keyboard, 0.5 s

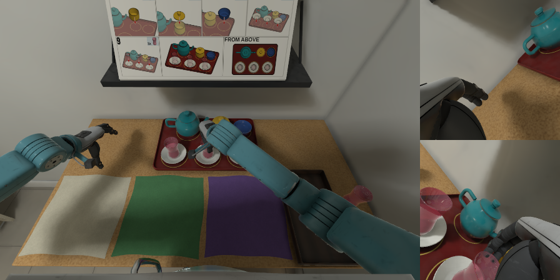R -11 530 400, -3 99 12, -25 -12 96, 42, tips 14 16 124, 21 72 126, 4 73 125. L -357 522 369, 1 99 17, -9 17 -98, 96, tips 16 18 119, 21 -111 121, 4 -112 122. Base. Head 0 52. Camera 615, 0 79 61, 100 0 0

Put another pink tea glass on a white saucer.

R> z7 thumb -1 -15 2 index 1 11 1 middle 0 8 1
